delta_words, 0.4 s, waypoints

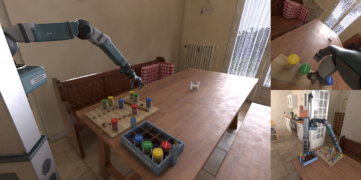R -4 426 1047, -5 100 7, 82 0 58, 51, tips 15 14 125, 24 80 125, 7 80 125. Base. Camera 1303, -1 39 92, 100 2 0

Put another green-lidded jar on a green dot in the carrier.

R left 4 down 53 away 9 tipaway 0 close 1t500500500i500500500m500500500 B500500500
